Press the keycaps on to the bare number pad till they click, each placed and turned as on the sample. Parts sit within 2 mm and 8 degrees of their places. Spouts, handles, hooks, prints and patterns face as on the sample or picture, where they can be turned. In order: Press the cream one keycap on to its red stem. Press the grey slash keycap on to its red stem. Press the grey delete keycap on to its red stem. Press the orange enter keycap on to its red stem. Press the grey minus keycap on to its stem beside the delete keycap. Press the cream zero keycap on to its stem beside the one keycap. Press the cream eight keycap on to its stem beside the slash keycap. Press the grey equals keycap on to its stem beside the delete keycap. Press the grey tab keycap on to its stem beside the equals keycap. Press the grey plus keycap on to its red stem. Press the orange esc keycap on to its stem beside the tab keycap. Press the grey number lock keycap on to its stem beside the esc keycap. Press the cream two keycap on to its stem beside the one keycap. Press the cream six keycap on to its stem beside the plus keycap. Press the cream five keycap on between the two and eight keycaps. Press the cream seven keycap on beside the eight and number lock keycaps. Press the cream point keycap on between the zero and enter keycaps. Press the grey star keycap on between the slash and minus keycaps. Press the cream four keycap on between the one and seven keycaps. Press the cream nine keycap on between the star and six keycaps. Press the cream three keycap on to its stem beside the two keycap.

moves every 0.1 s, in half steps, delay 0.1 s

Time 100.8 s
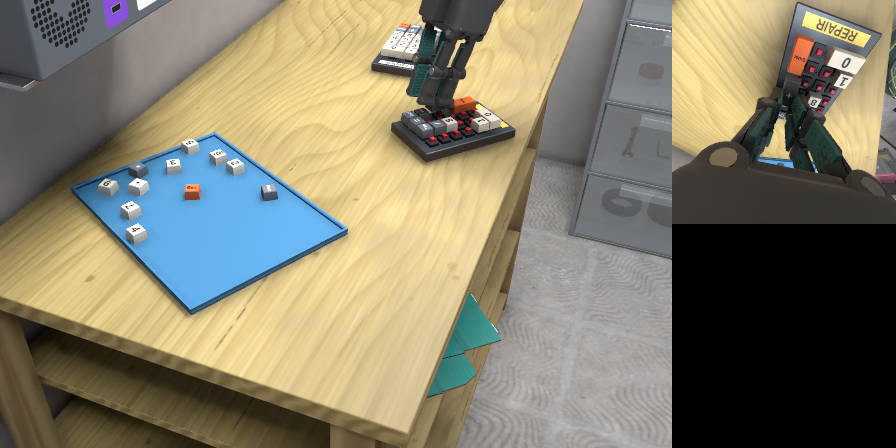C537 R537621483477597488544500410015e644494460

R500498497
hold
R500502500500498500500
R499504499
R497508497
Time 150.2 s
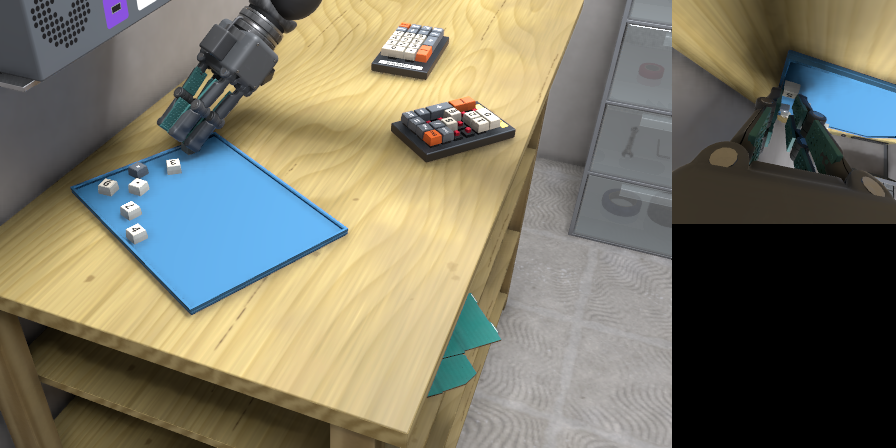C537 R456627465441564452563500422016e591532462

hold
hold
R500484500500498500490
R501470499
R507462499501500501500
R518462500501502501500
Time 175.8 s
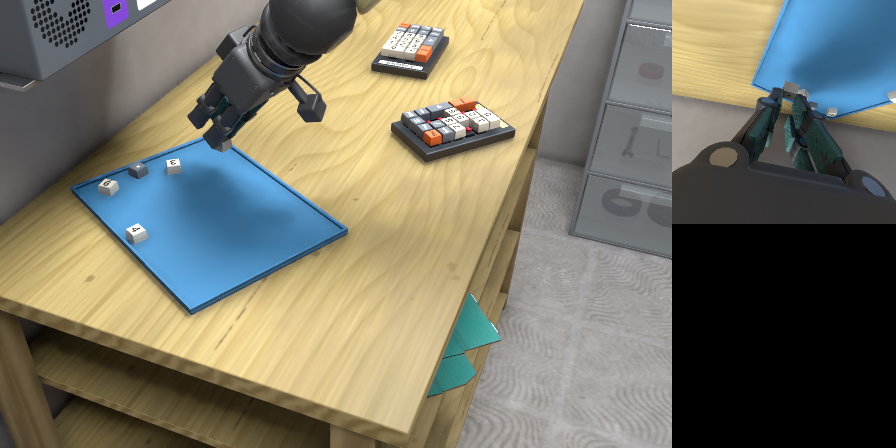C537 R471618455448576538440500420015e597502450

R622502550501522499500e594498543
R622502550500522497500e597502540
R622502550499522499500e600504537
R622500550500522500500e603508535
R623500549501522499500e603510529
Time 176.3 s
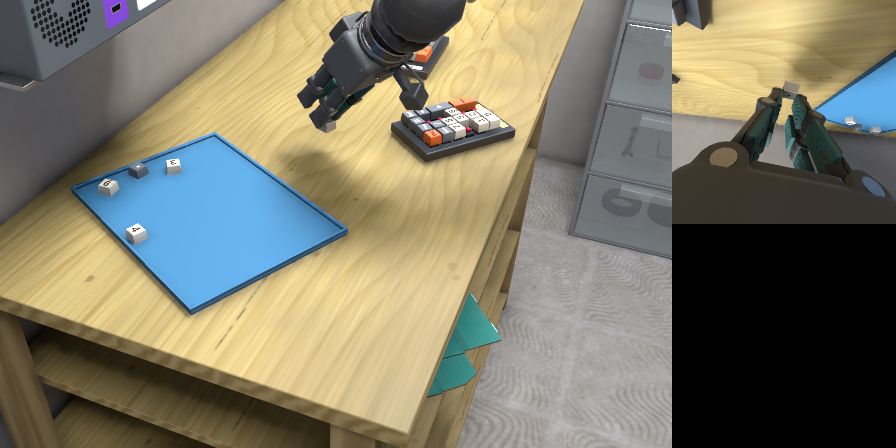C537 R504618468456577547426499433015e624501461

R622502547500522497500e603512523
R620502548500522497500e607512518
R620502548501522499500e600504508
R616502547501522499500e565460477
R595502538500518497500e519420452
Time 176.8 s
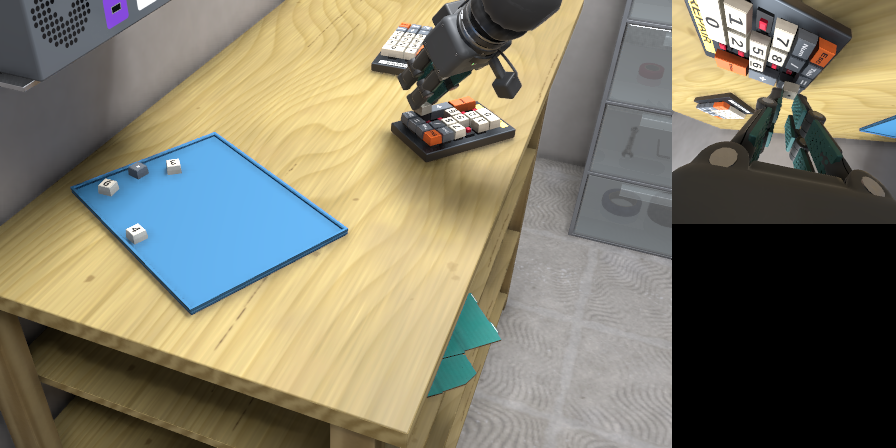C537 R537618481466577555415499448015e653504467

R569500527500514497500e488416444
R540502512e477442459
R517502504501504499500e475466474
R505502503e474478483
Re475480484
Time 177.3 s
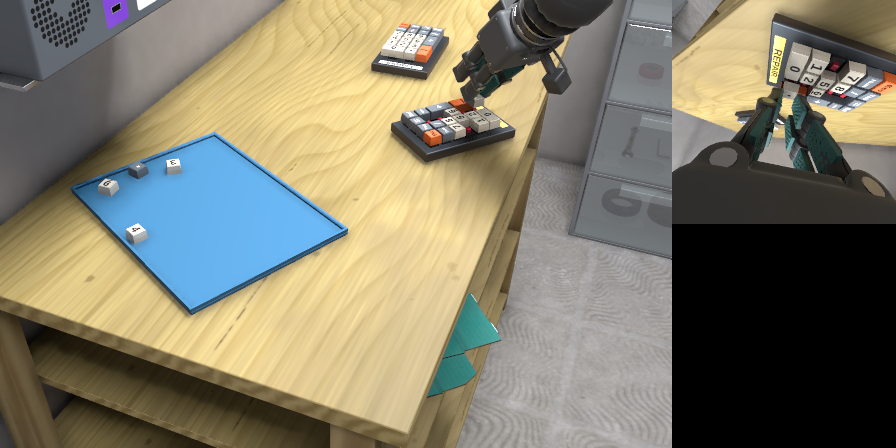C537 R553618487472576558410500457015e653489457

R501502501e478480485
Re480482483
hold
hold
hold
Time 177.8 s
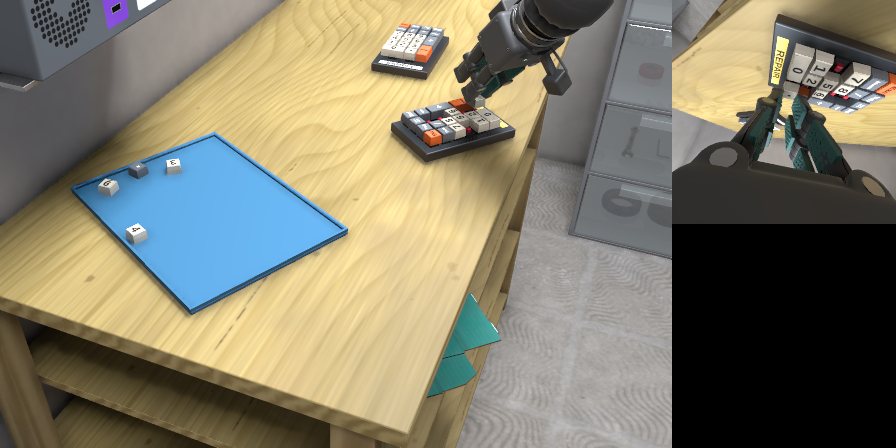C537 R553619488472576558410500457015e648484453

R499502499e486494493
R497504497e477488489
R497508497e474490488
R500510500e475492490
R501512501e475492490
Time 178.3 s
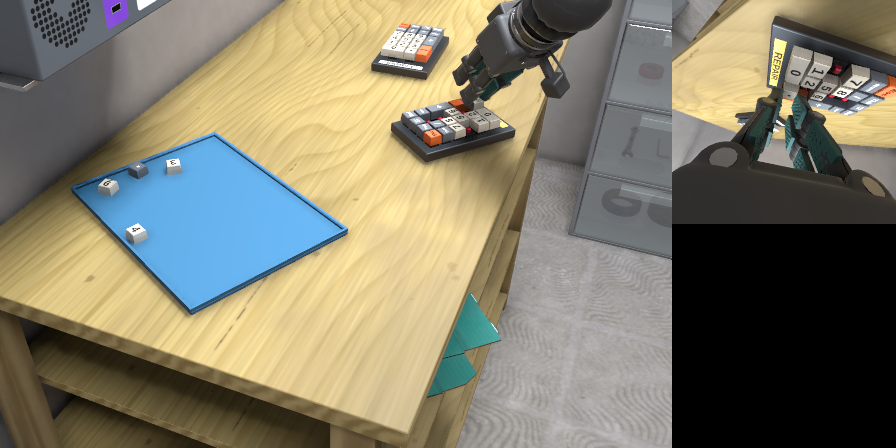C537 R553620488472577558410500457015e644483452

R499508499e475492490
R499504499e477490486
R499504499500500500510e478490487
R499502499500500500506
hold
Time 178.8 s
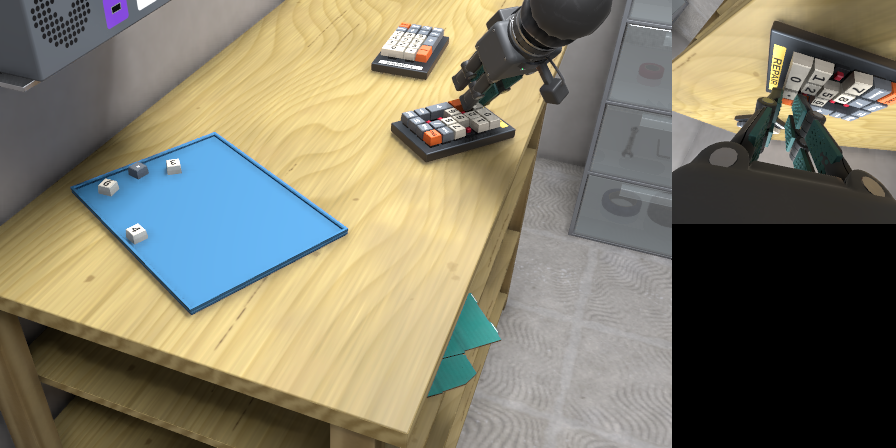C537 R553622488472576558410500457016e638480448

hold
hold
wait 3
R501498499
hold
R500498497
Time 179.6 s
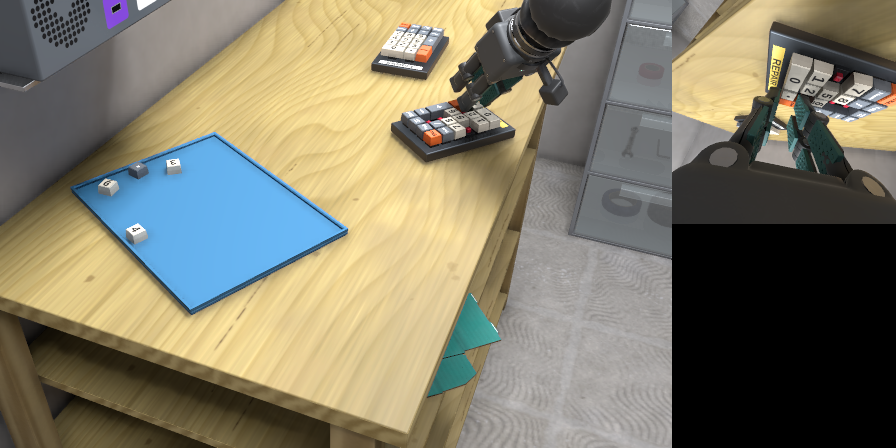C537 R553623488472577558410500457022e638480448

hold
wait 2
R500492500
R501484501
R501486501
R500494503
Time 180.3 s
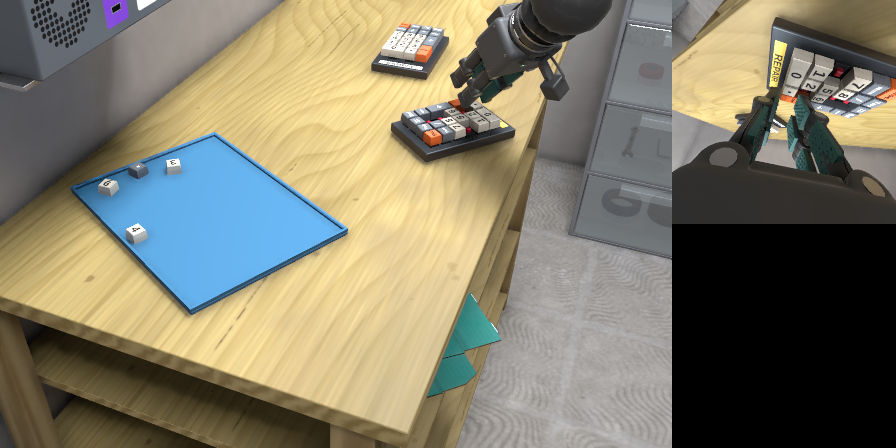C537 R553621488472576558410500457022e638478447

hold
hold
R500500497500500500478
hold
hold
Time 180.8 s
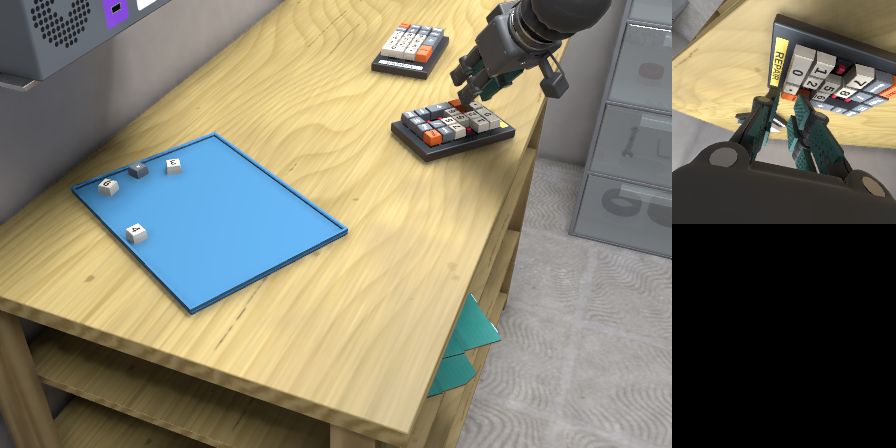C537 R553621488472577558410500457017e638478447

hold
hold
R500504500
R500510500
R499516501
R498520504
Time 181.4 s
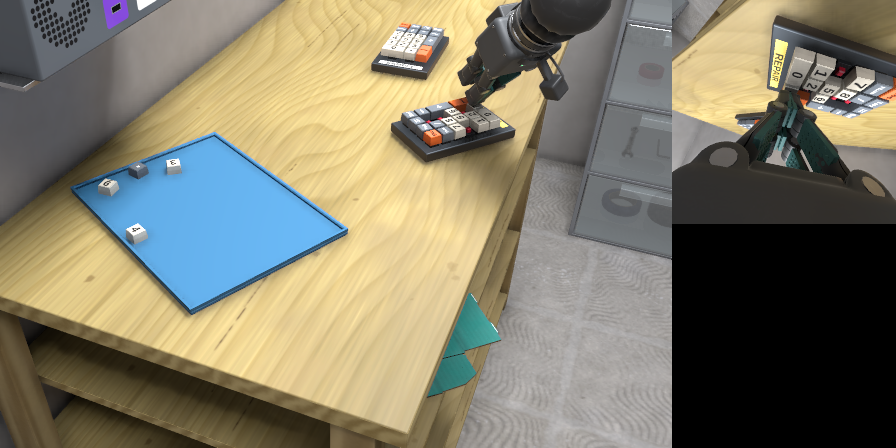C537 R553621488472577558410500457000e638479447

R498526504
R497532505
hold
hold
R498514504
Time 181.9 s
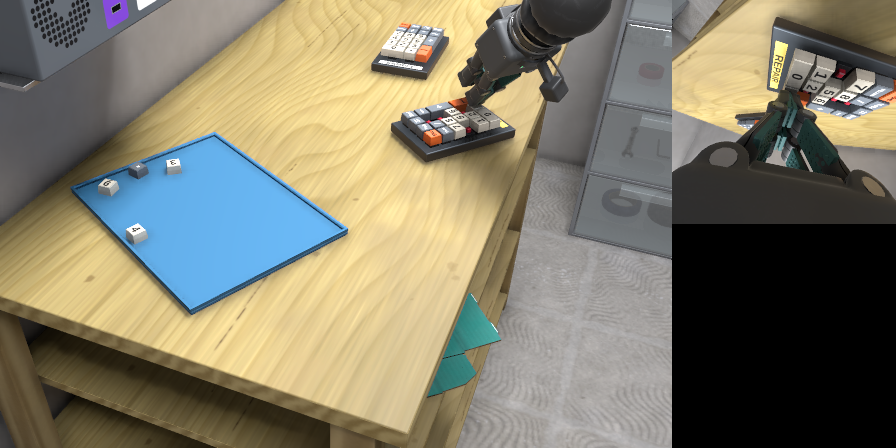C537 R553622488473576559410500457000e636479448

R500498500e510498499
R499490499e510494494
R495482497500500500519e502490490
R478478490500498500500e487486485
R456480483501494501500
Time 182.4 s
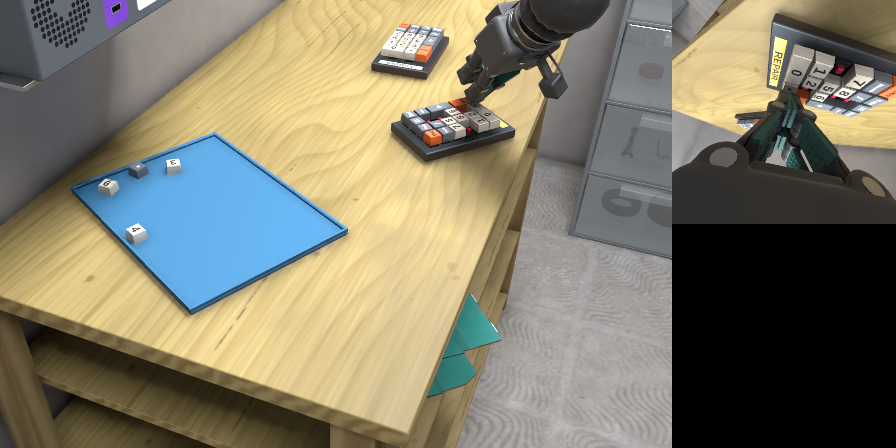C537 R552620488473577558410500457000e638478446

R425490473501490501500
R400494466501488501500
R386496462503486500500e419510484
R382496457504484502500
R382496457503484503500
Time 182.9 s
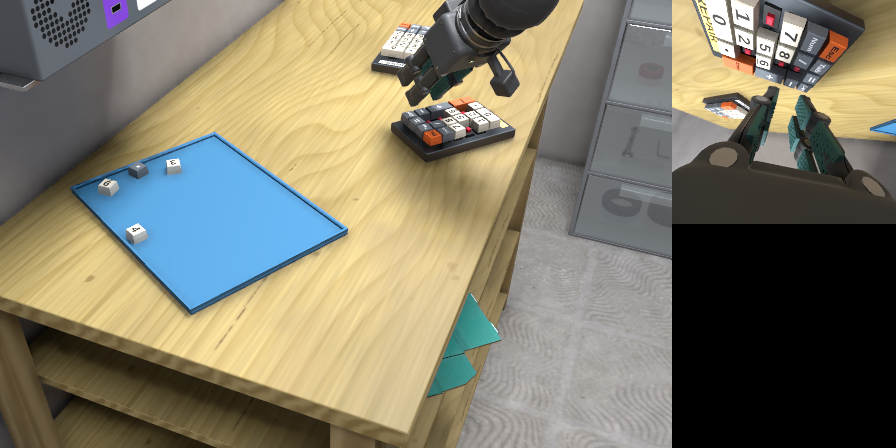C537 R531617481467576556414500449025e622477441

R381498459503484503500
R381498459503484503500e422518475
R382498457503484503500e424520474
R384496459501484501500e425520470
R381496459501484501500e424522466
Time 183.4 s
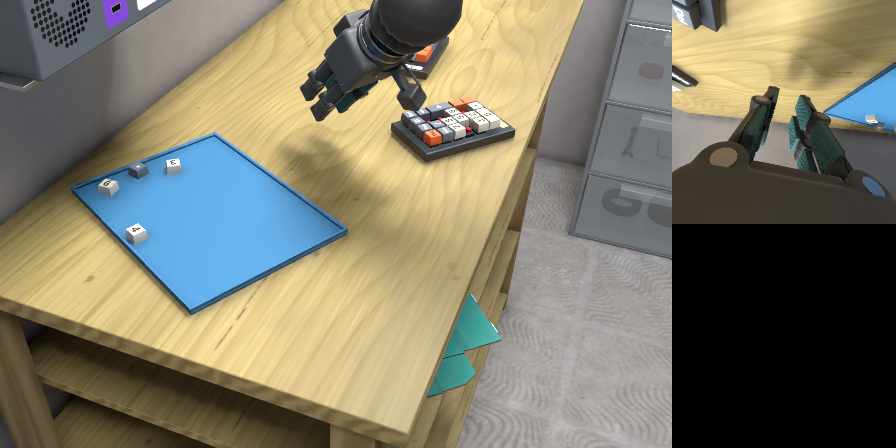C537 R499617471458574553422501438025e599481433

R381498459501484504500e426524464
R381500459501484504500e426528461
R382504460503484503500e427534463
R382508460503484503500
R387514463503484503500
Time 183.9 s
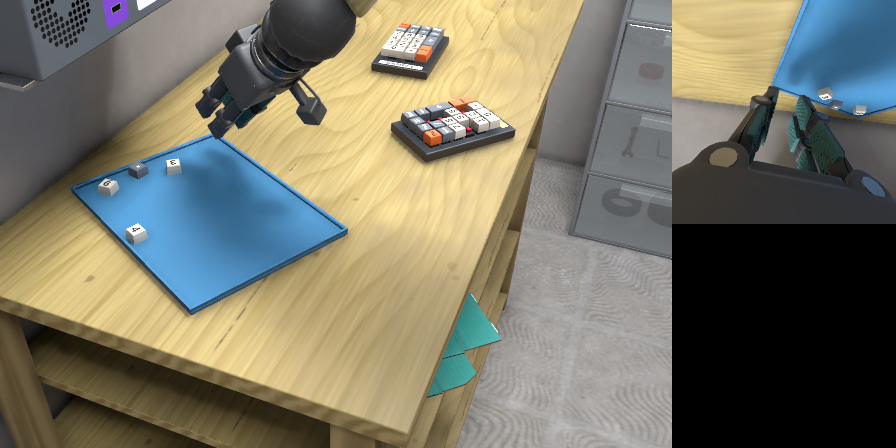C537 R467618460450573547431500427025e578488423

R396516467501486504500
R422514478501490504500
R451510490503494503500
R476504497501496501500
R490500501
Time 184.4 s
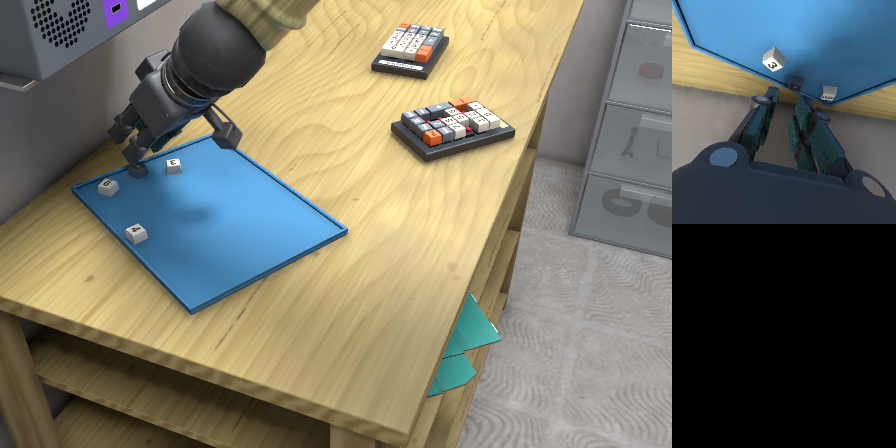C537 R443623452444571543439500421025e562498414

R497500503
hold
hold
hold
R497504500
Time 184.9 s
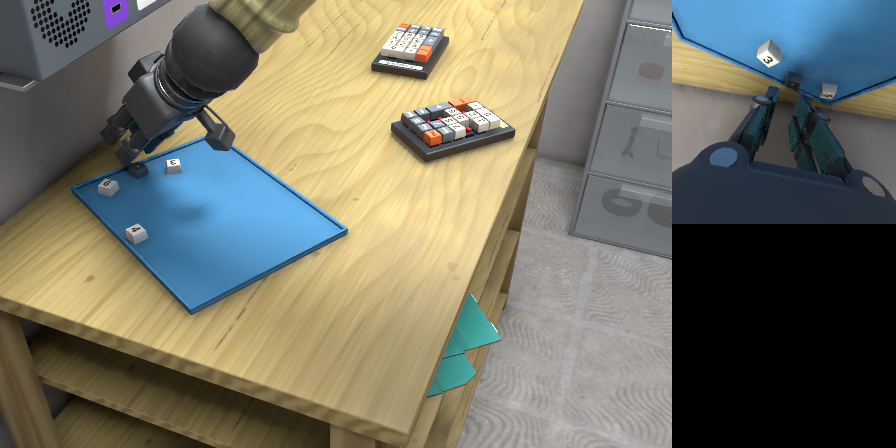C537 R442623453444571543440500420025e561499414

R496510501500498500500
R497516500
R497514500
R499508499
R500504500
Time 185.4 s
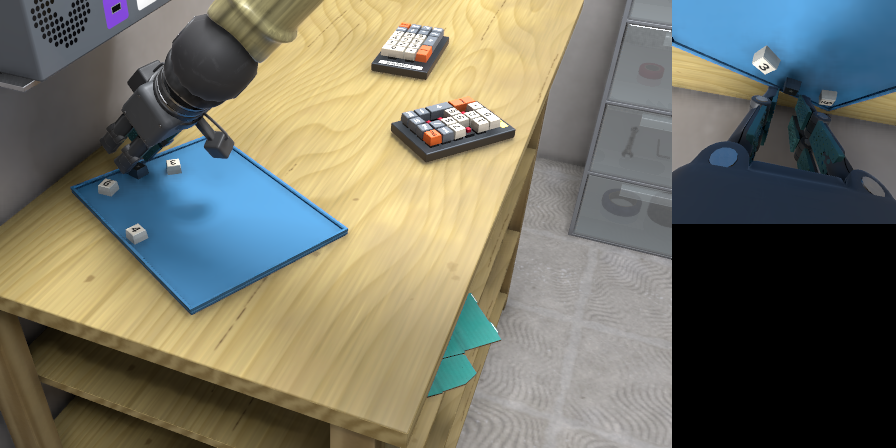C537 R441626453443571542440500420025e560502415

hold
hold
R501498499500500500485
hold
hold
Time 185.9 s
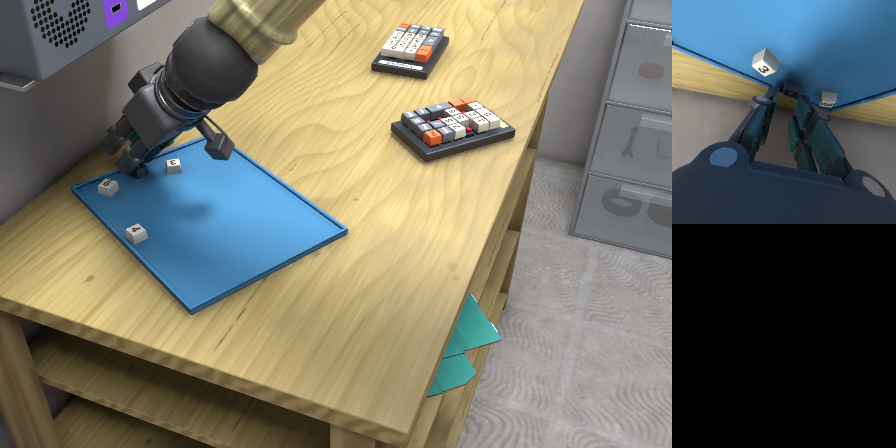C537 R441627453443571542440500420019e560502415

R500500500
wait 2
R499486499500500500490
R501472499
R510462499500504500500
R521460500500510500500
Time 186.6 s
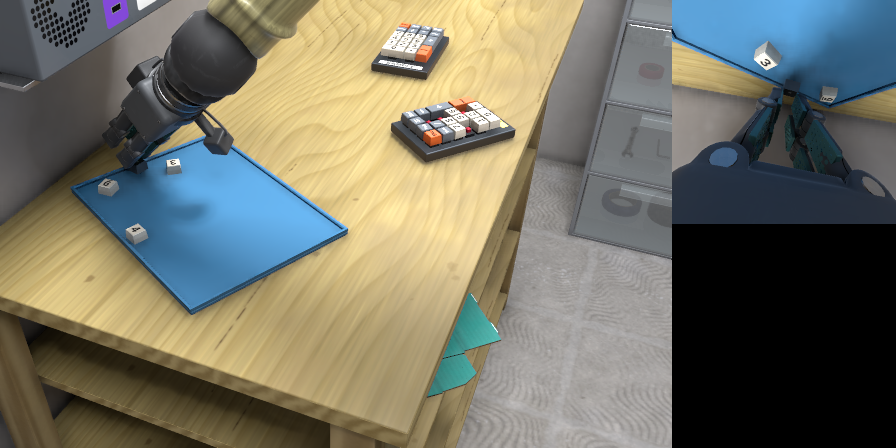C537 R441624453443571542440500420015e561500415

R552468502500524500500
R583478507500540500500
R608490511500554500500
R622498515500564497500
R625502518500568497500
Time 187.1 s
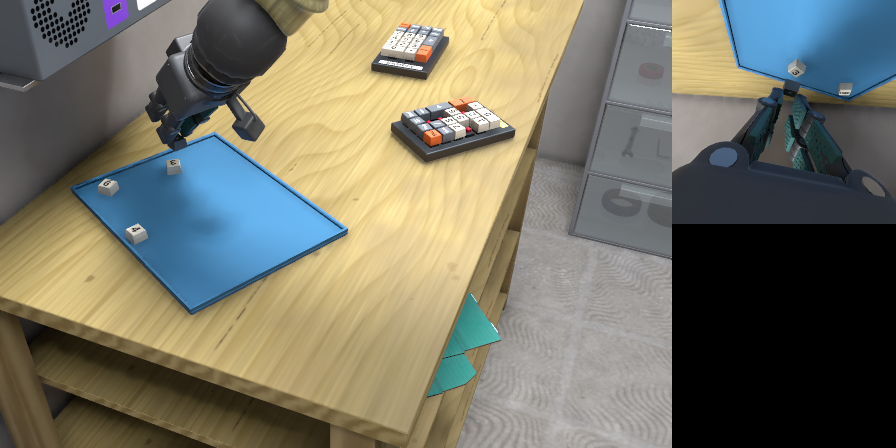C537 R458617454456571556421499439015e567489410

R625502520500568497500
R622500523500568497500
R618500524499568499500
R612502527499568499500
R607502531501568499500
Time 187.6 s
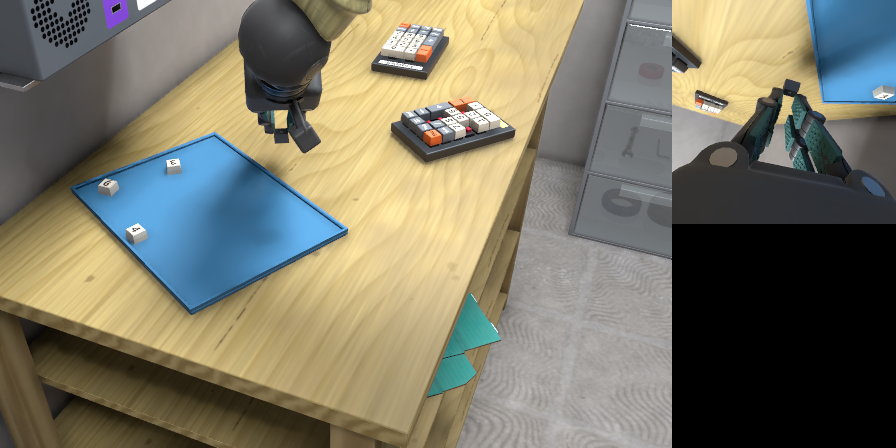C537 R490617460496571570400499495015e570484407

R603500532501566499500
R599500533499566499500
R596500536499568499500e511514536
R591502540499568499500e509518537
R585502539500566497500
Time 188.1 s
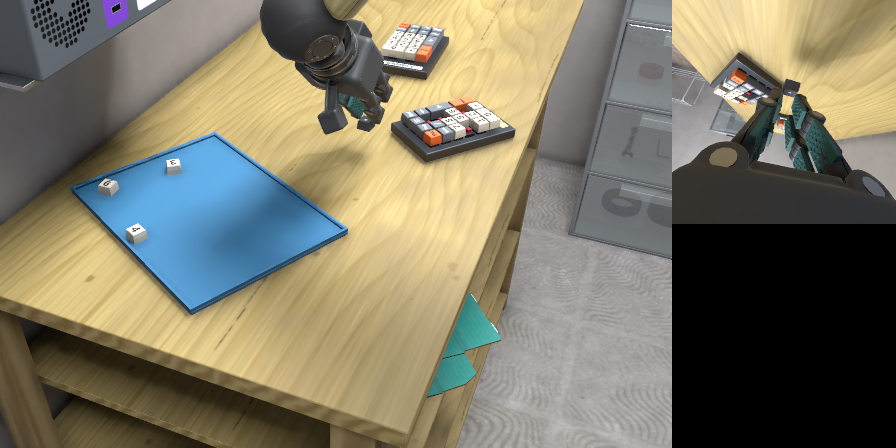C537 R518617468537571560415499553015e574485414

R580502539500564497500
R565502534500552500500
R546504528500540500500
R525504516500522500500
R510504505501510499500
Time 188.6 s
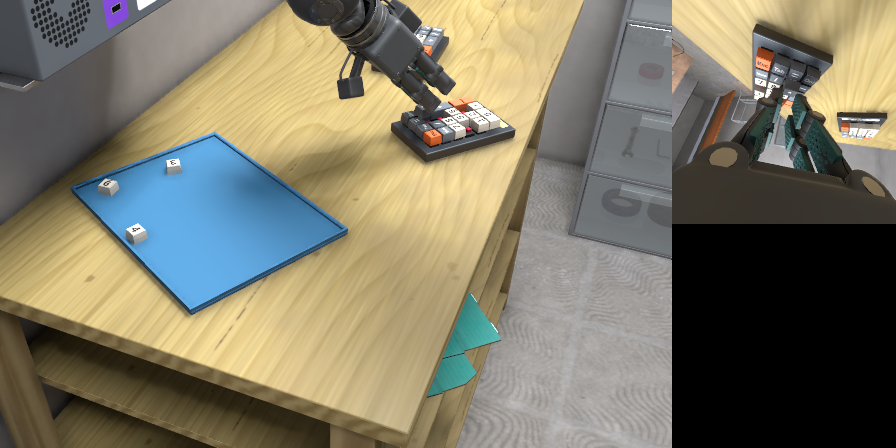C537 R536617478562571534452500588015e579490426

R503502500
R501502499500500500500
hold
hold
hold
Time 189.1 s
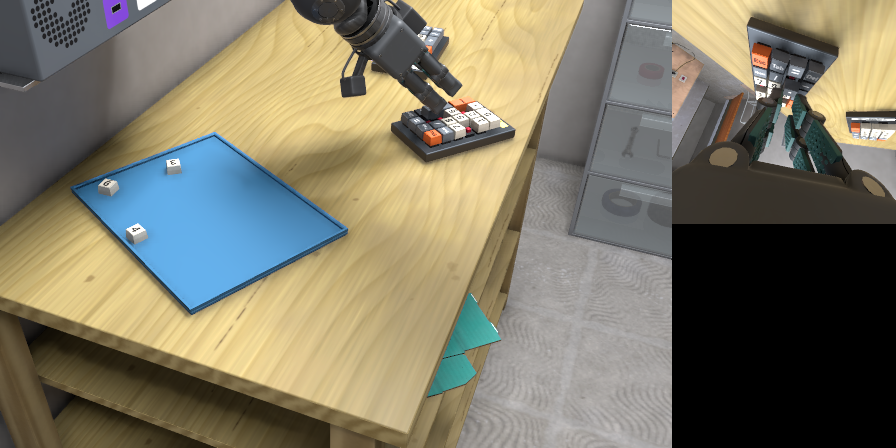C537 R538618479563571531456500590015e579491427

R499502496
R500504494
R500508497
R500508500
R500508500
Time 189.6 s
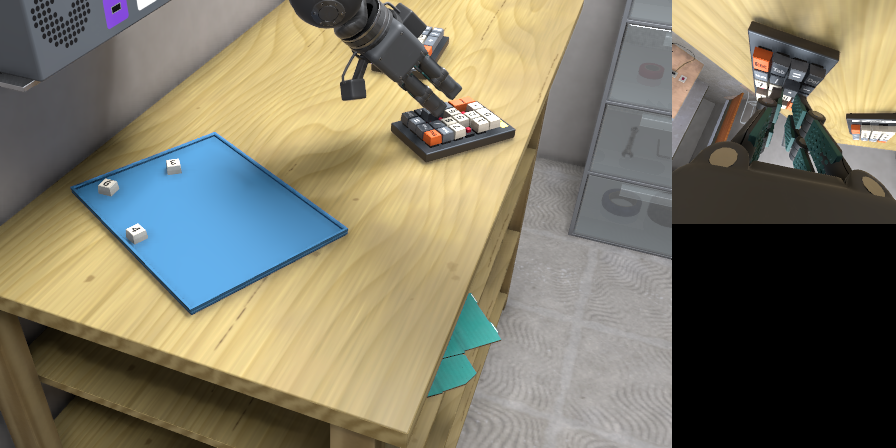C537 R538620478563571531456500590015e578491427

R501506499
R501504499
R501502499500500500510
R499500499500500500506
hold
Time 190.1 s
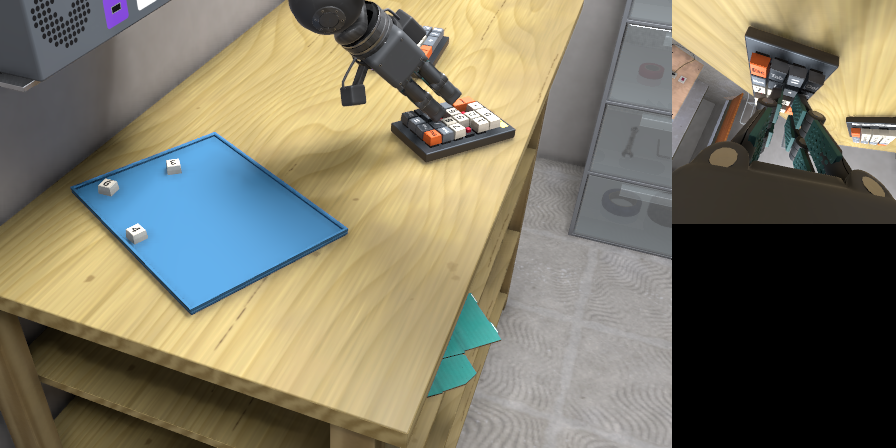C537 R538621478563571531456500590017e578492428

hold
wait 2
R501496499
R503494500
hold
R503498500
